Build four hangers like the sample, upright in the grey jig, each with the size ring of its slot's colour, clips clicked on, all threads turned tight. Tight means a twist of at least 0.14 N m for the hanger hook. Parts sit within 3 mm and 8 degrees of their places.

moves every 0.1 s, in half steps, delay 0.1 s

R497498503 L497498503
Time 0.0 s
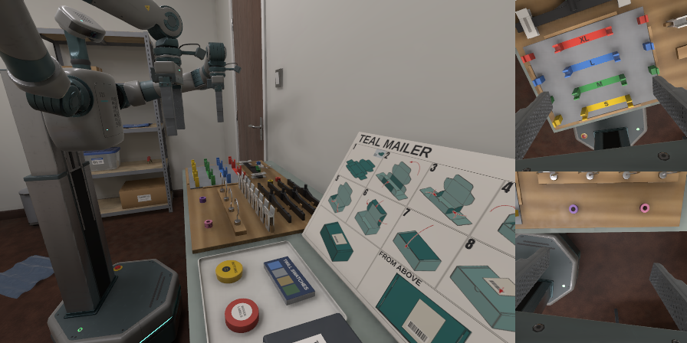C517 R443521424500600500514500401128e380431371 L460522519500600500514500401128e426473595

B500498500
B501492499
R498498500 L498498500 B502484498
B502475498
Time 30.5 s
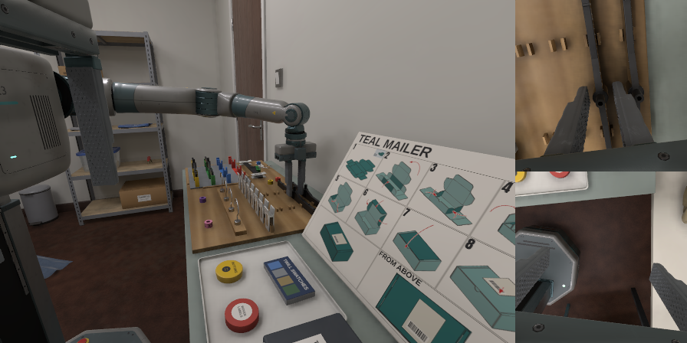C517 R459521296500600500506500400128e392431248 L530581446500600500595500530031e454502484

hold
hold
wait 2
L498478502
L495456505
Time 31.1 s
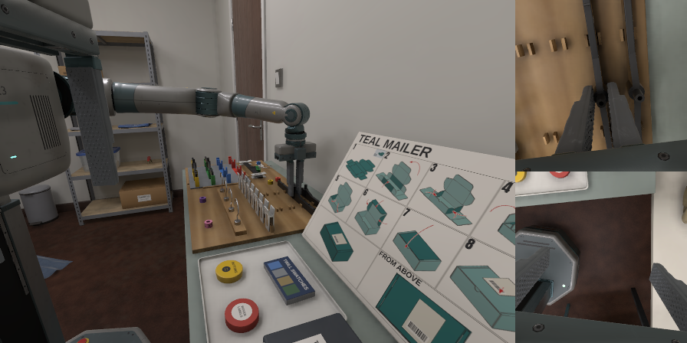C517 R459521296500600500506500400128e392431248 L530581446500600500595500530018e454502484

L485428516
L467416534
L442426562502500500500
L421448586
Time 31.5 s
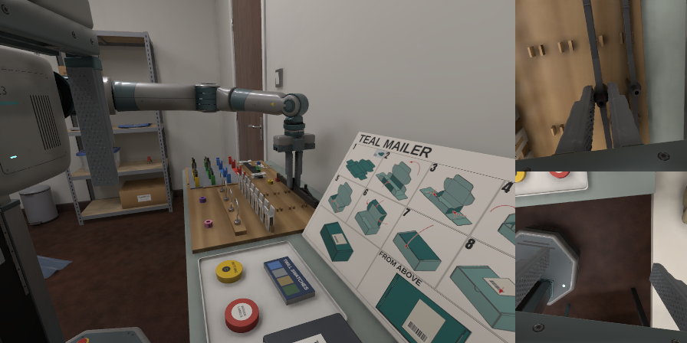C517 R459522296500600500506500400128e392431248 L528571448500600500595500530018e453497489

L406470601
L401482607501500504500
L399486607
L399488605
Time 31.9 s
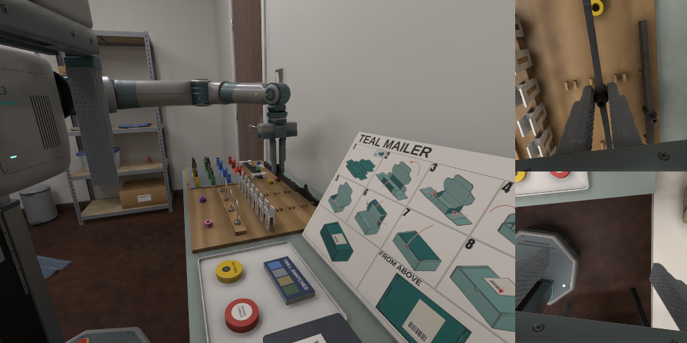C517 R459521297500600500506500400128e392431248 L515564463501600501595499530018e442493508

L399488605502500502500
L399488607
L399488607e407488585
L401488607503500503500e401490580
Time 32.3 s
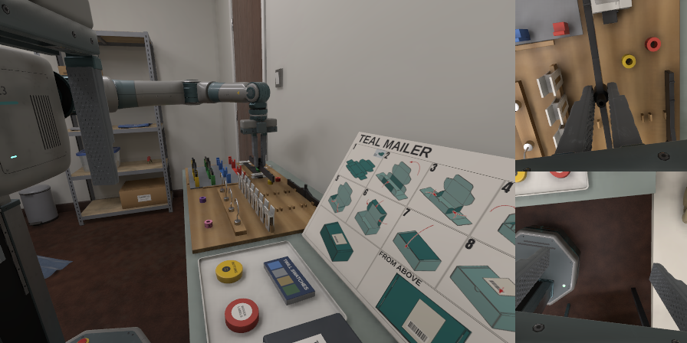C517 R459521297500600500506500400128e392431248 L499563480501600502595499530018e427492526

L401488605
L401486605
L401488605
L401486605502500502500
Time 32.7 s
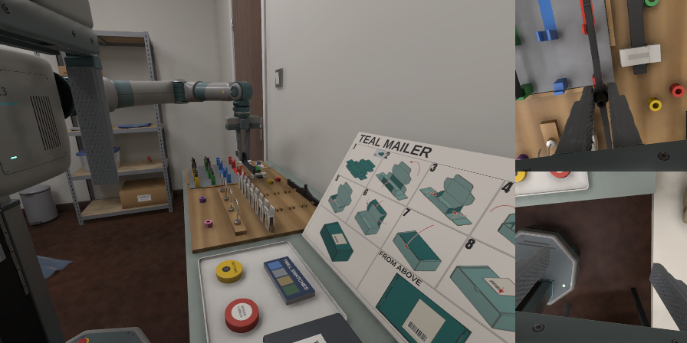C517 R459521297500600500506500400128e392431248 L482561498500600503595499530018e409491540

L402490602
L408494599
L419504586
L434514571
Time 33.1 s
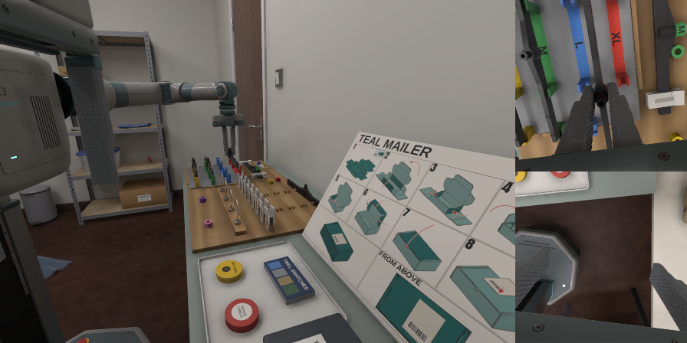C517 R459521297500600500506500400128e392431248 L466559516499600504595499530018e390492549

L453522548502500502500
L472526529
L486518511
hold
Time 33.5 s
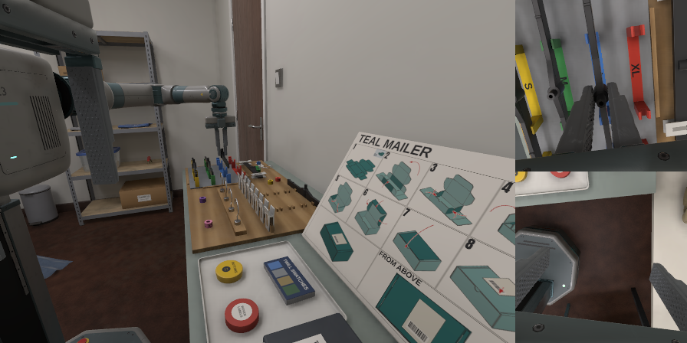C517 R459521297500600500506500400128e393431248 L457563525499600505595500530018e379493553

L498500498
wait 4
L500498498
hold
hold
L497508497
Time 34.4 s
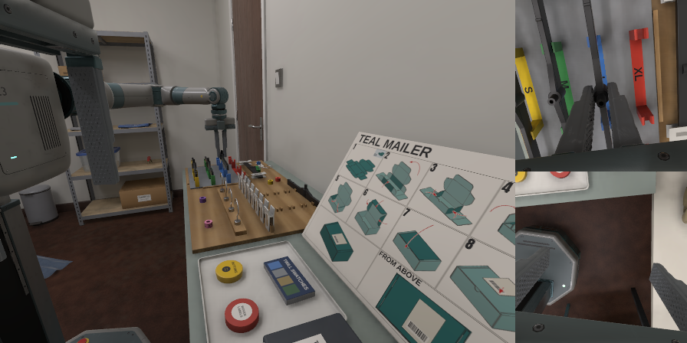C517 R459521297500600500506500400128e393431248 L457564526499600505595500530018e378494553

L497518497
L497524497
L500522498
L499516496498498498500
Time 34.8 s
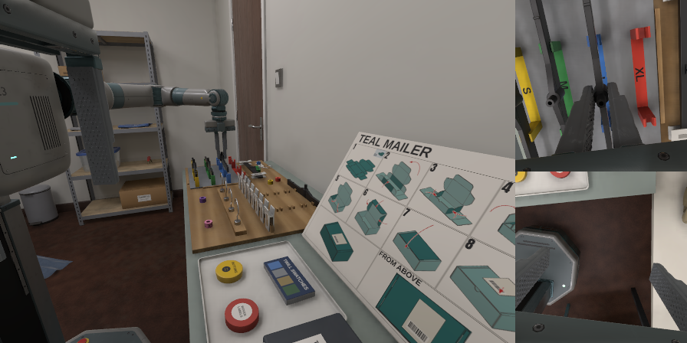C517 R459521297500600500506500400128e393431248 L457567526499600505595500530018e378494553

L499510494
L499510494496500499500
L499510496496500499500
L498512500493500497500
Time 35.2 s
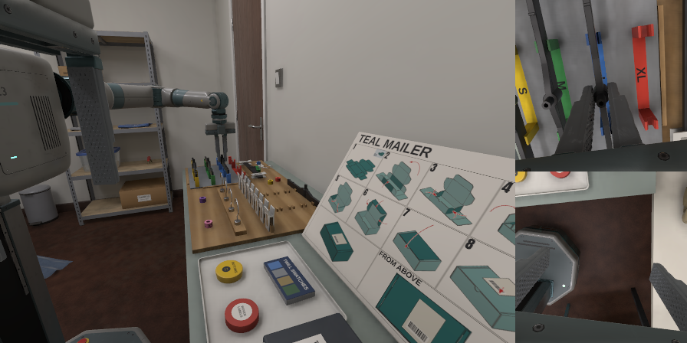C517 R459521297500600500506500400128e393431248 L457569525499600504595500530018e378495553

L498510500493500497500
L498506500
hold
hold
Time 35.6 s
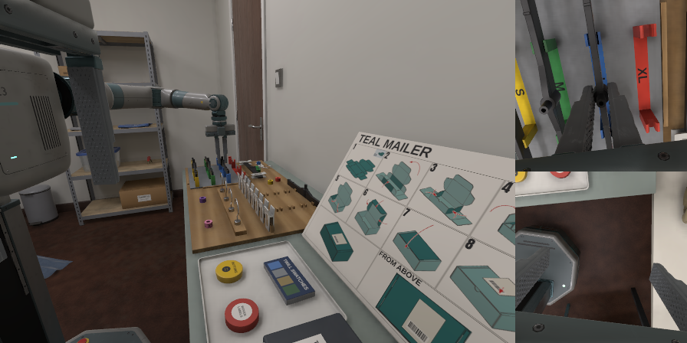C517 R459521297500600500506500400128e393431248 L457572525500600500595500530018e377496553

L498500498500500500513
Le504494501
hold
hold
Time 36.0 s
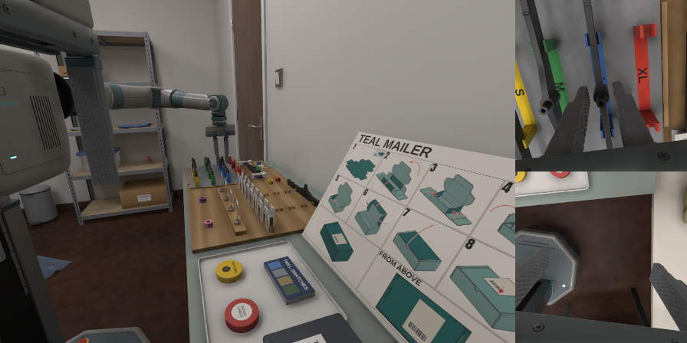C517 R459521297500600500506500400128e393431248 L457572525500600500595500530031e377495553

L498494498
L498478498
L500458498
L506432492
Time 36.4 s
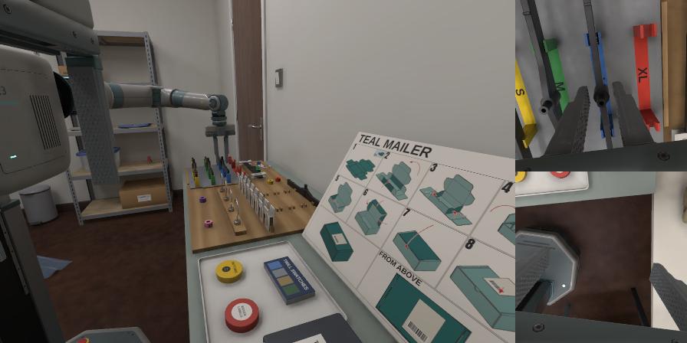C517 R459521297500600500506500400128e393431248 L457571525500600500595500530031e377495553

L518416479
L544430457
L571456432
L589488416e612486462
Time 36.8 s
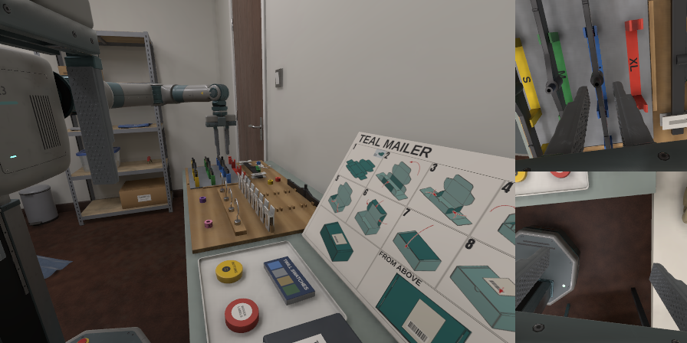C517 R459521297500600500506500400128e393431248 L460559523500600500595500530031e380492552

L598504408
L598512408
L595512406
L596514408
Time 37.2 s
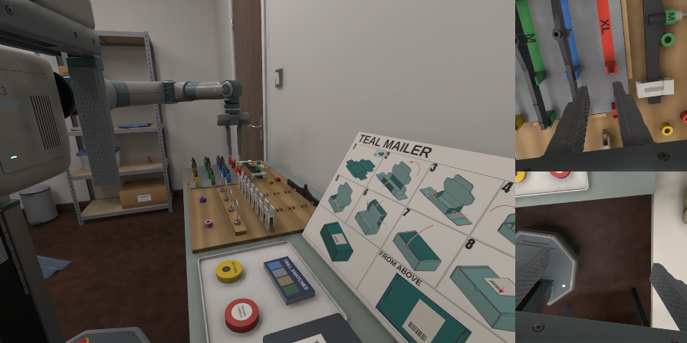C517 R460521297500600500506500400128e393431248 L476559508500600500595500530031e399490545

L595514406
L598514408
L598514408e604502417
L598514408
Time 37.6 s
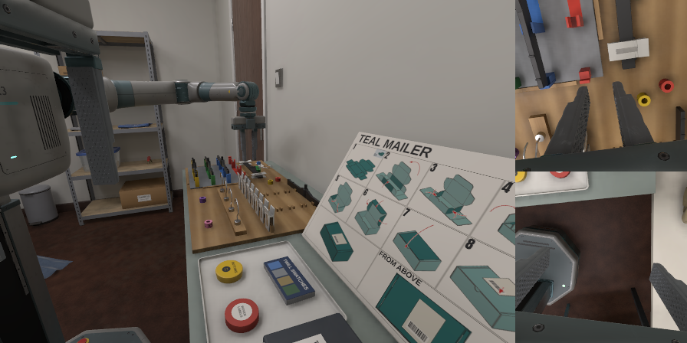C517 R459521297500600500506500400128e393431248 L492562493499600500595501530031e418491534

L596514408
L596514408
L596514408
L596514410
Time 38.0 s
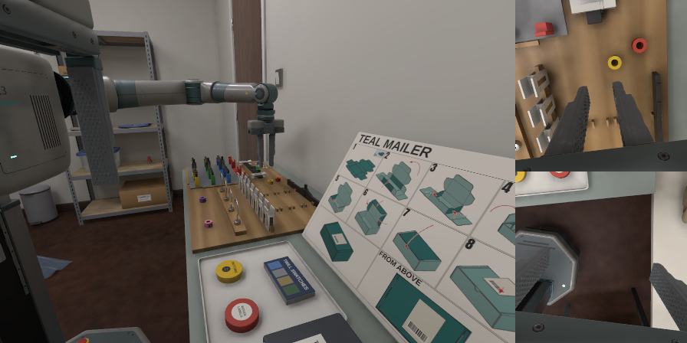C517 R459521297500600500506500400128e393431248 L509564478499600500595501530031e435492519

L596514410
L595512413
L589512416
L578512427
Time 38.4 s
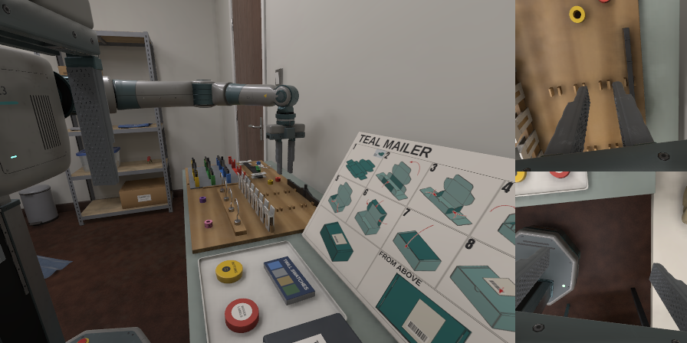C517 R459521297500600500506500400128e392431248 L525567462499600500595501530031e448494498

L566510440
L549506456
L534502470
L517500486
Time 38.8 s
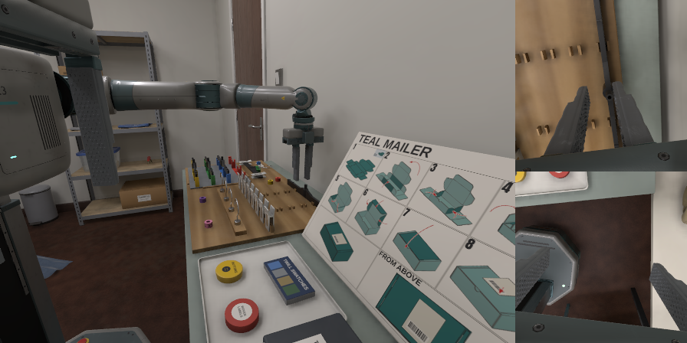C517 R459521296500600500506500400128e392431248 L538569451499600500595501530031e457496477

hold
hold
hold
L496498501
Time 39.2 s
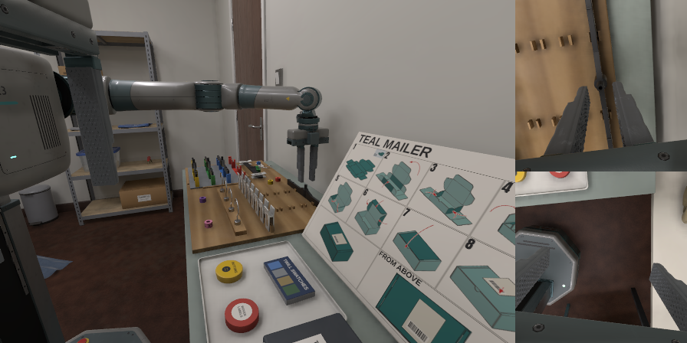C517 R459521296500600500506500400128e392431248 L540569449500600500595500530031e458497472

hold
hold
hold
L495498503
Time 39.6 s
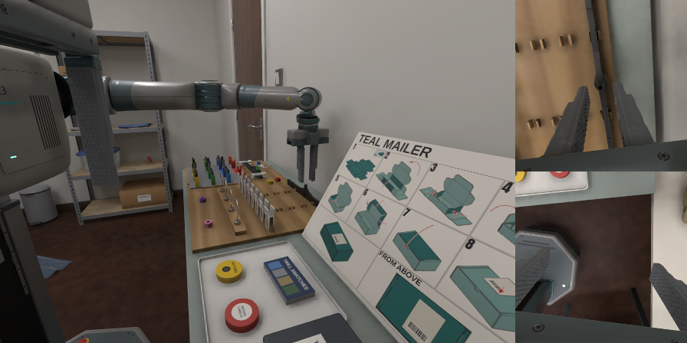C517 R459521296500600500506500400128e392431248 L540569449500600500595500530031e458497472

L493498506
hold
hold
L496498501
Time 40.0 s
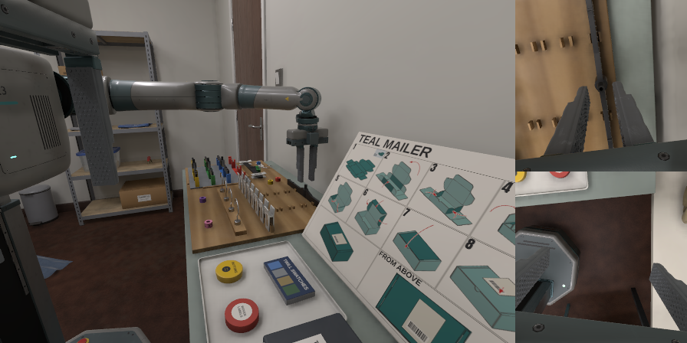C517 R459521296500600500506500400128e392431248 L540569449500600500595500530031e458497473

hold
hold
L496520501
L496542501
L496556501
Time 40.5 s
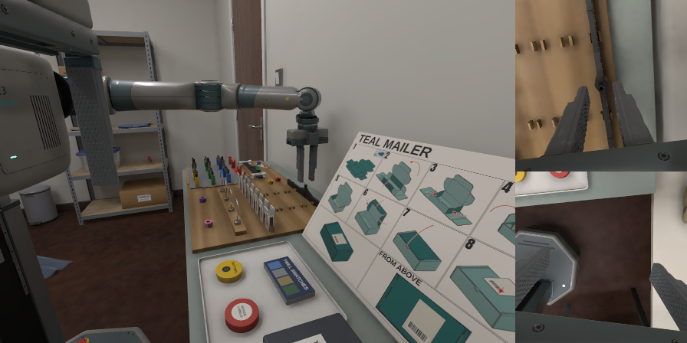C517 R459521296500600500506500400128e392431248 L540570449500600500595500530031e458497473

L497552503
L498538502
L497526503
L496512501
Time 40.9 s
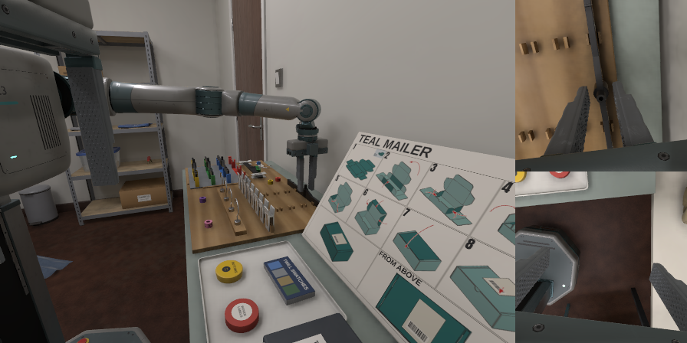C517 R459521296500600500506500400128e392431248 L540579449500600500595500530031e458502472

L496504501
hold
hold
L497498503500500500470
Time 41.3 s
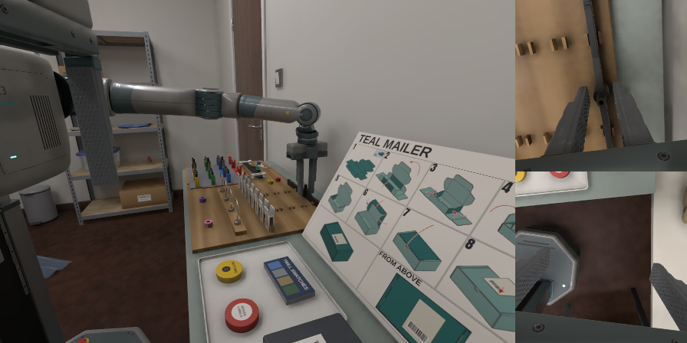C517 R459521296500600500506500400128e392431248 L540580449500600500595500530031e458503471

hold
hold
L496498501
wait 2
L496478501
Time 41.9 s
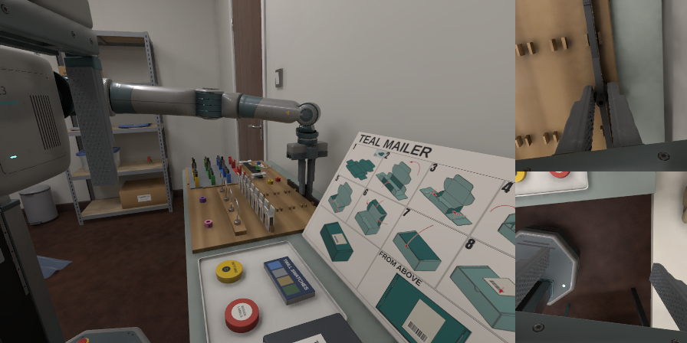C517 R459521296500600500506500400128e392431248 L540581449500600500595500530018e458503471

L495458503
L485430516
L469418534
L446430562
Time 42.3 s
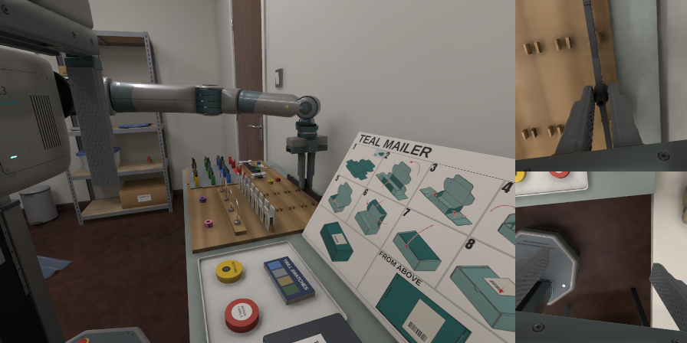C517 R459522296500600500506500400128e392431248 L539574450500600501595500530018e458500473

L427454584500500500500
L413478602500500502500
L408488607
L408494607
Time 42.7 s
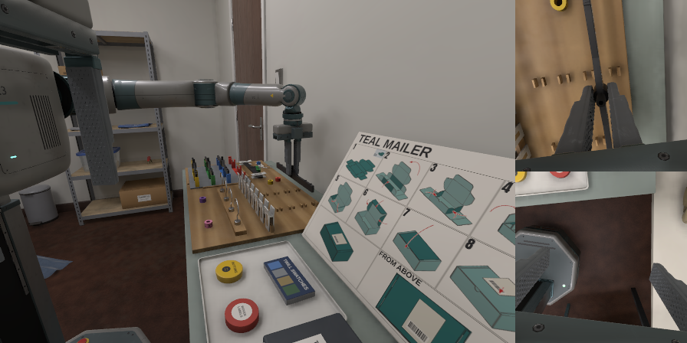C517 R459521297500600500506500400128e392431248 L528566463501600501595499530018e451494494

L408496607500500502500e429490611
L408496607502500502500
L408496607
L408494607
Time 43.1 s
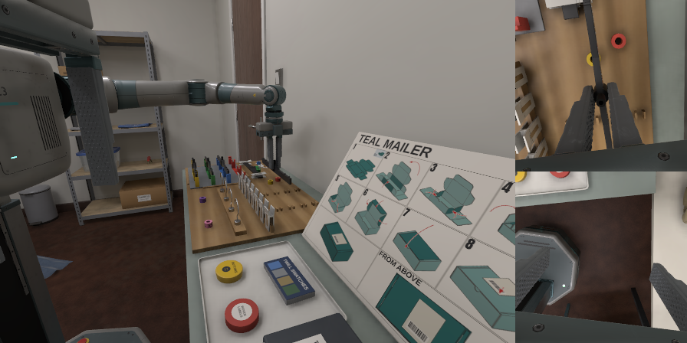C517 R459521296500600500506500400128e392431248 L513565481501600502595499530018e438492515

L408496607501500504500
L408496607
L410496607503500503500
L410494607
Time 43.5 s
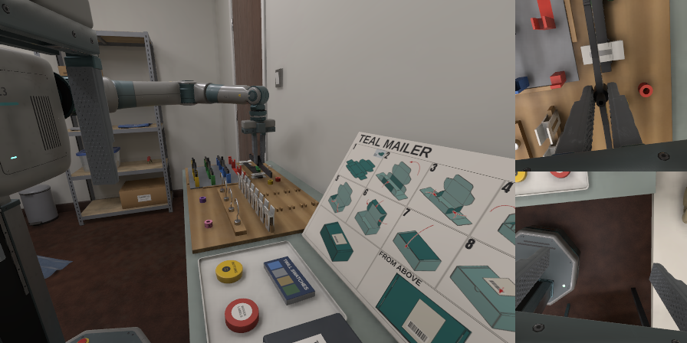C517 R459521297500600500506500400128e392431248 L498565499500600503595500530018e423492530

L409494605
L411494603
L416494597502500502500
L426496587
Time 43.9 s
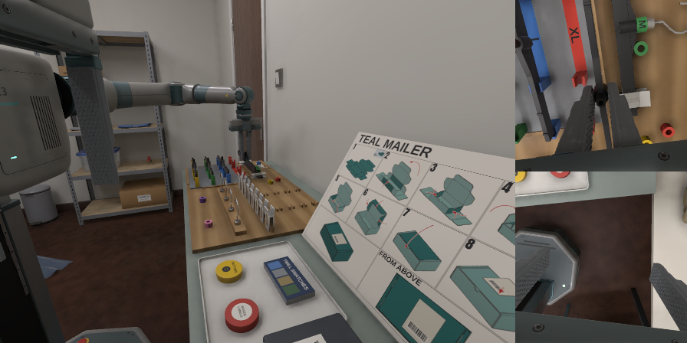C517 R459521297500600500506500400128e392431248 L483564517499600504595500530018e406492542

L438496572e435498529
L453496554e452496521
L467496536
L480496521
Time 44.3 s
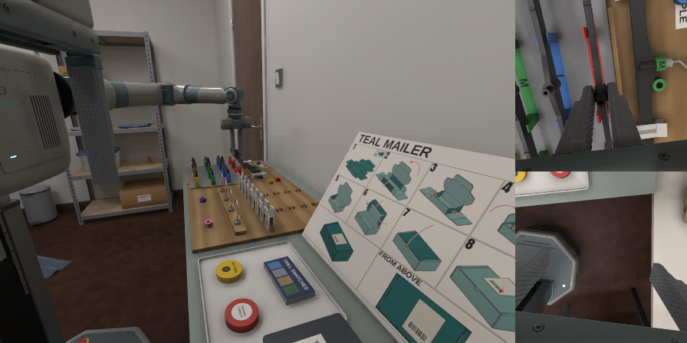C517 R459521297500600500506500400128e393431248 L474564529499600504595500530018e393492548

hold
hold
L498498498
hold
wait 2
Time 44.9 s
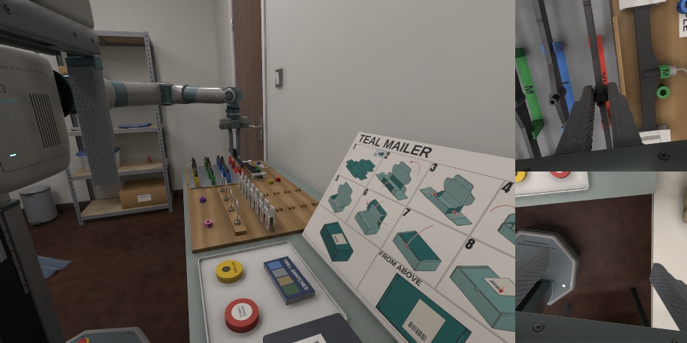C517 R459521297500600500506500400128e393430248 L472564531498600505595500530018e390492549

hold
L500498498
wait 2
L499508496
L499518496
L499524496502498500500
L500522498
